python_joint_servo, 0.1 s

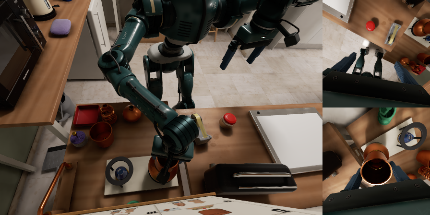R joints 83 38 -73 60 79 -99 50, 589 -323 228, 0 0 -100, -50 -86 0, 75. L joints 122 11 -93 82 -59 97 -107, 416 -12 420, 0 0 -100, 0 -100 0, 110. Torso joints 403. Base. Camera 688 -442 732, -48 29 -83, 37 92 10
right.servo_j([1.455, 0.669, -1.269, 1.048, 1.376, -1.726, 0.878])
right.gripper.move(0.075)
left.servo_j([2.138, 0.185, -1.632, 1.435, -1.024, 1.689, -1.876])
left.gripper.move(0.110)
torso.move(0.403)
base.move(0.000, 0.000, 0.000)

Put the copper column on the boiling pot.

right.servo_j([1.446, 0.669, -1.270, 1.049, 1.374, -1.717, 0.878])
right.gripper.move(0.088)
left.servo_j([2.138, 0.186, -1.632, 1.436, -1.024, 1.689, -1.875])
